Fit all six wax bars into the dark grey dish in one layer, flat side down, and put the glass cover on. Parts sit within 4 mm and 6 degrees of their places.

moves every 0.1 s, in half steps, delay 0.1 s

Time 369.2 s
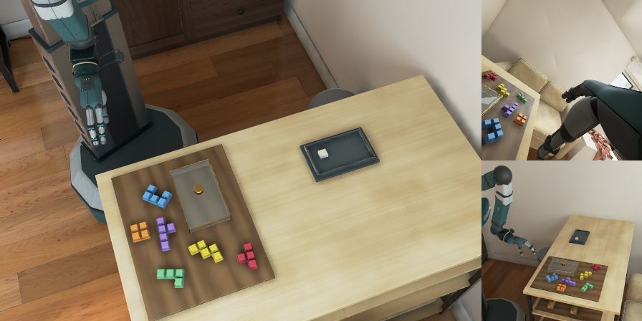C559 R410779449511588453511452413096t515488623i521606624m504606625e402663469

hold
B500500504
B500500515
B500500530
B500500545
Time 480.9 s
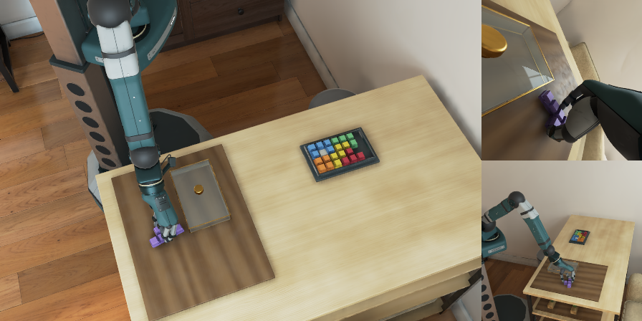C559 R443833402473594479560500420024t515519624i515572625m507543569e428707479

R504504506469462529500
R504504506471470525500
R502504504474478519500
R502500504480486514500
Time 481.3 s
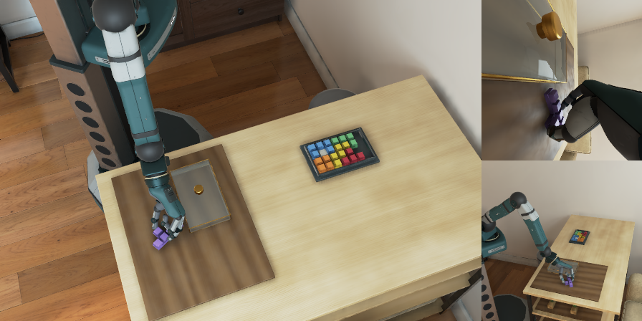C559 R444833402463578450580500440024t515519624i515572625m507543569e430709478

R500486502490492508500
R502466502
R510444506500498500500
R528432513502494500500
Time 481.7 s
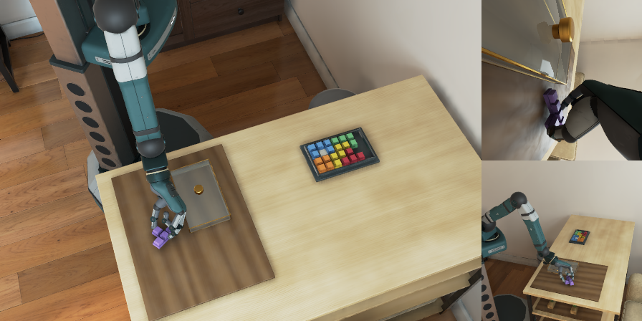C559 R444830402462571440584500446024t515519624i515572625m507543569e430708479

R563450531504488500500
R595478548506480500500
R611492553506476502500
R617498557506474502500
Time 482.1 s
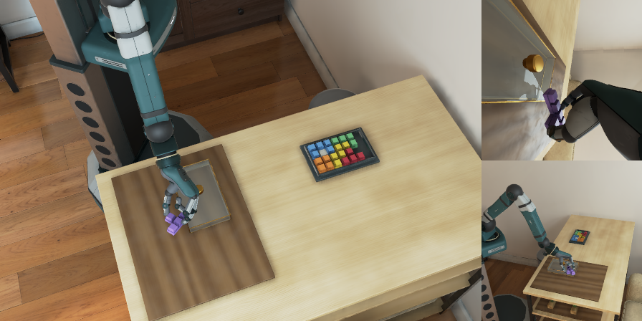C559 R457819408468572439589501455024t515519624i515572625m507543569e434699488

R617500557506476500500
R619500557508476500500
R621500559508474502500
R621500559506474502500
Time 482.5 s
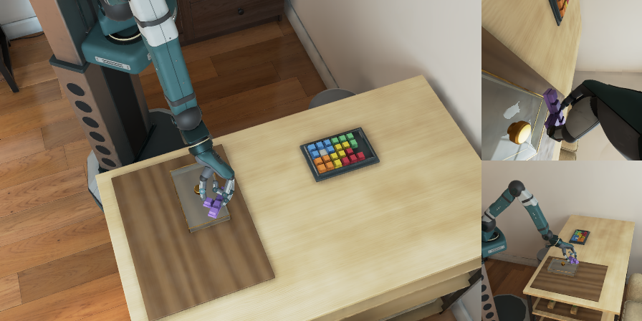C559 R482819420478575437596504472024t515519624i515572625m507543569e444698494

R621500559506476502500
R621500559506476502500
R621500559506476502500
R621500561506478502500
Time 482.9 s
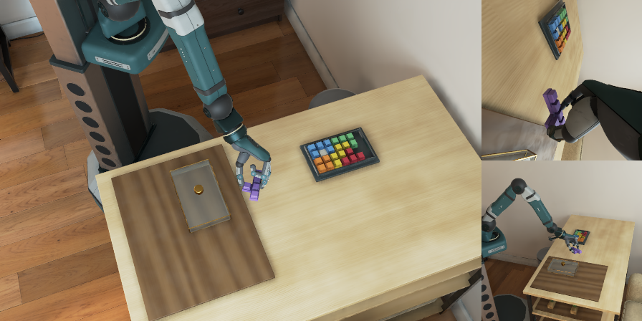C559 R508819432488577437599507490024t515519624i515572625m507543569e454699499

R621500561506478504500
R619498559506480504500
R619500559506480504500
R619500561504480504500
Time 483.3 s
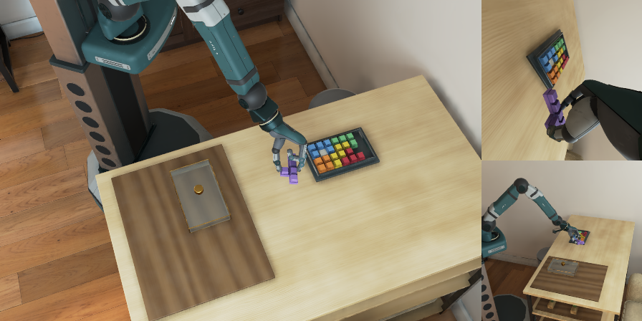C559 R533819444496580440599511507024t515519624i515572625m507543569e464703505

R619500561504482502500
R619498561504484502500
R619498559504484504500
R617500559504484504500
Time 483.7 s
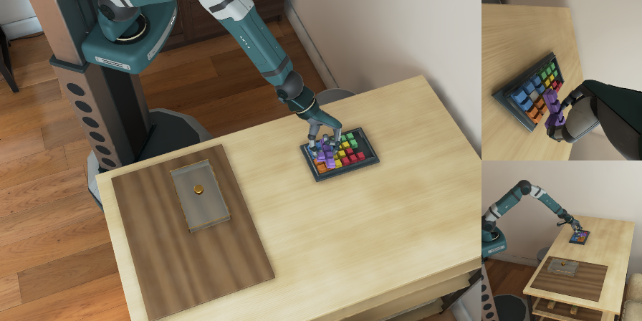C559 R562819458502582442597514522024t515519624i515572625m507543569e477714511

R605508554504488504500
R587516544502490502500
R555528529502494500500
R524536515
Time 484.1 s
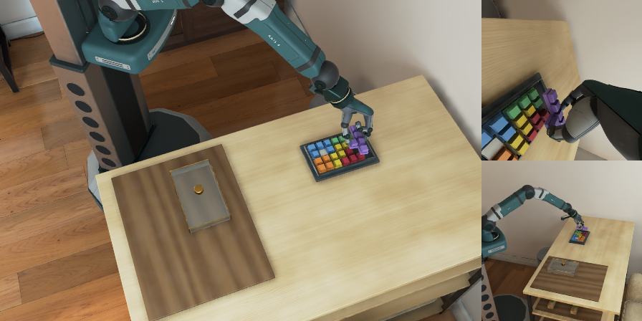C559 R581821467504583445594516531024t515519624i515572625m507543569e484724514

R506524506500498500500
hold
R500500502
R500500500500500498500
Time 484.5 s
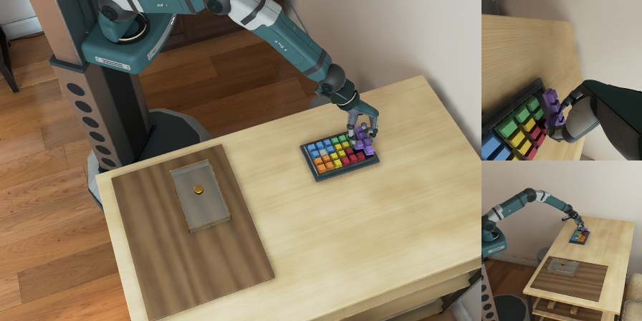C559 R585826469504583445593516532024t515519624i515572625m507543569e487729514

Rt501504500i500496500m500501499
hold
hold
R498502504492492498500
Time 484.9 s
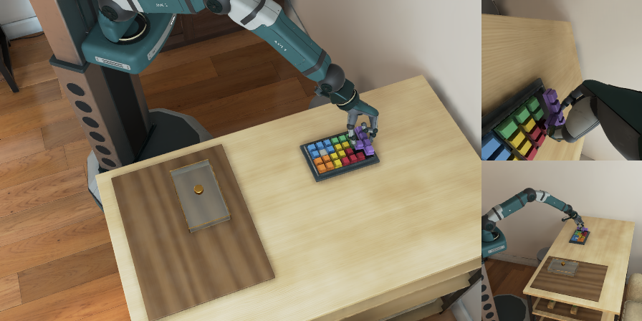C559 R585826469505583445593516532024t516519624i515572626m507544568e487729514

R496506506486486494500
R498510504490490496500
R500510500496496498500
R500510500
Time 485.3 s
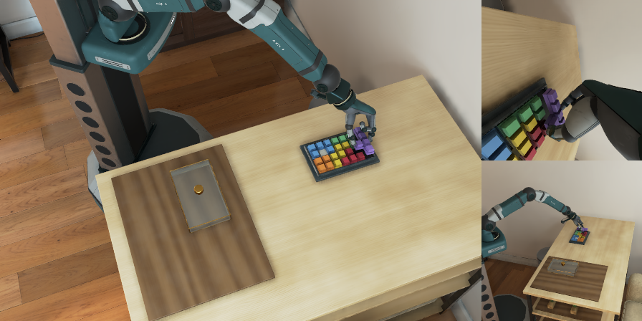C559 R584827469511579440592516537024t516519624i515572626m507544568e487728514

R498510500
R500510500
R500510500
R500508500
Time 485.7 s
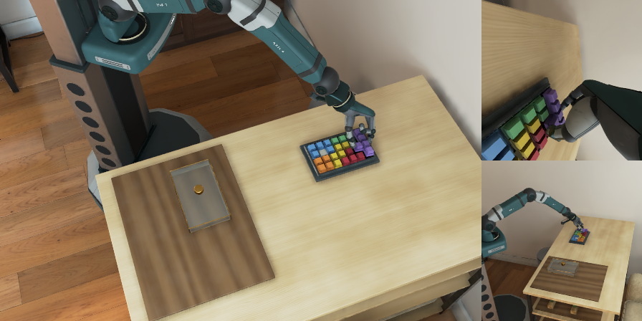C559 R584829469511579440591516537024t516519624i515572626m507544568e487729514

R500506500
R500504500
R500504500
hold
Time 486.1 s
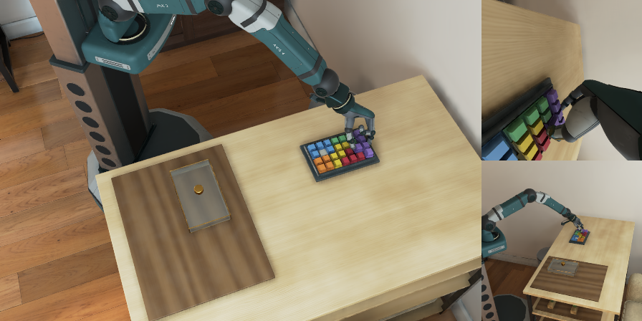C559 R584831469511579440591516537024t516519625i515572626m507544568e488730514

hold
R500502502498498500500
R498502502496496498500t500503499i500497499
R498502502t500501500i500499500
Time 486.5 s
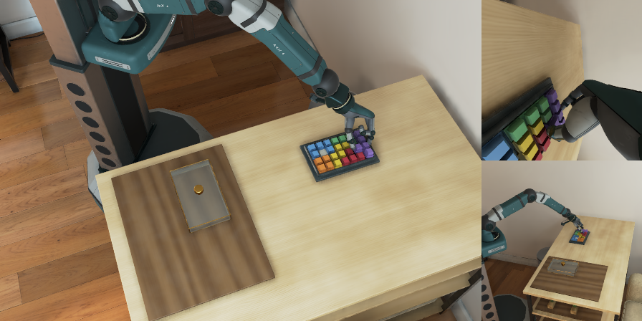C559 R584831469512578439591516538024t515519624i515572626m507544568e488730514

Rt500499500i500501500
Rt500496500i500503500
Rt501495500i500504500
Rt501496500
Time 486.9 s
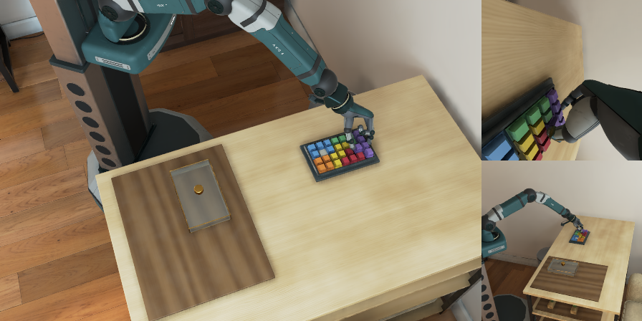C559 R584831469513578438591516539026t515518624i515574626m507544568e488730514

hold
hold
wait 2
R500484500
R498464498t500506500i501494500m499499506
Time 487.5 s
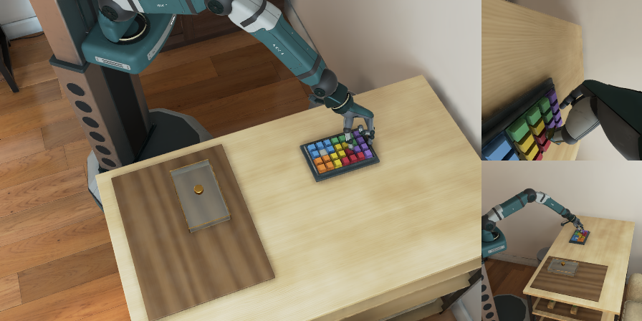C559 R584831470513578438591516539032t515514624i514577626m507544568e488730514

R484444494504506502500
R462438485510514502500t500506500
R427454472520528504500t500505500
R397478458528542503500i500495499m500501500
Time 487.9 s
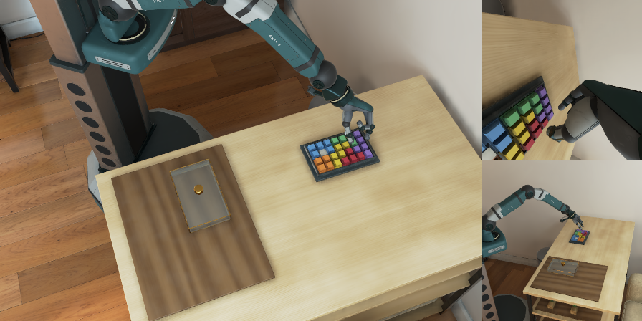C559 R580821468510580440593515535023t515519624i515572626m506543574e483721515

R385492453532550501500i500500499m500501501
R381496451534556501500
R379498449534560497500
R379498449532564493500
